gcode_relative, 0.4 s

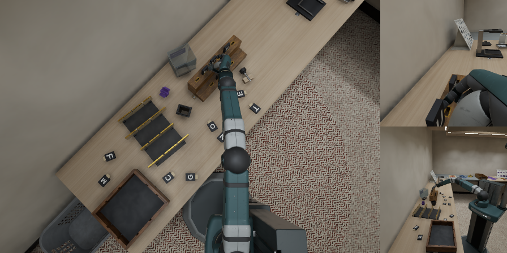R 105 -852 164, 51 -47 -72, -67 -74 1, 23, tips 15 20 124, 15 71 126, 6 44 65. Base. Camera 221 -300 1221, 0 -19 -98, -100 -1 0

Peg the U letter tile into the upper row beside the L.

G91 G1 X1.7 Y-0.4 Z-1.2 A0.0 B0.0 C0.0 S8.0
M100 (thumb) 0.0 1.5 -0.1
M100 (middle) 0.0 -0.1 1.3
